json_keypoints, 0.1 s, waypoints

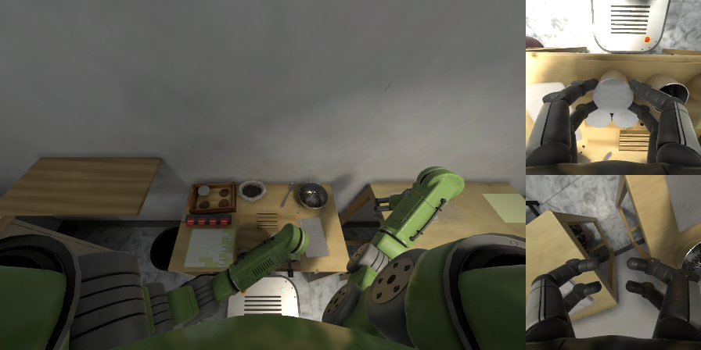R 367 -494 189, 0 0 -100, 43 90 0, 34, tips 18 -25 131, 18 25 131, -18 25 130, -18 -25 130. L 248 -94 57, 0 0 -100, 1 100 0, 40, tips 19 28 146, 18 -28 146, -18 -29 146, -18 29 146. Base. Head 0 55. Camera 103 -2 855, 57 0 -82, 0 -100 0
{"right": {"points": [366.6, -494.0, 308.9, 355.3, -518.0, 188.8, 378.6, -469.2, 189.0], "thumb": [18.5, -25.0, 130.9], "index": [18.4, 24.9, 130.8], "middle": [-18.4, 25.0, 130.4], "ring": [-18.4, -25.3, 130.4]}, "left": {"points": [248.5, -93.2, 176.7, 248.7, -63.4, 56.7, 248.2, -123.6, 56.8], "thumb": [19.0, 27.7, 145.8], "index": [18.4, -28.5, 145.9], "middle": [-18.4, -28.9, 145.7], "ring": [-18.4, 28.6, 146.0]}, "base": [0.0, 0.0, 0.000], "head": [-0.002, 0.959]}

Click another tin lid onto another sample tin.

{"right": {"points": [366.9, -493.9, 308.5, 355.8, -518.2, 188.5, 378.9, -470.0, 188.5], "index": [18.4, 25.2, 130.9], "middle": [-18.4, 25.2, 130.5], "ring": [-18.4, -25.5, 130.5]}, "left": {"points": [248.7, -92.1, 164.4, 247.4, -69.4, 44.4, 247.0, -115.2, 44.5], "thumb": [18.3, 5.9, 137.8], "index": [20.4, 3.3, 134.0], "middle": [-16.4, 2.9, 133.9], "ring": [-16.4, -3.5, 134.0]}, "base": [0.3, -0.6, 0.000], "head": [-0.006, 0.958]}
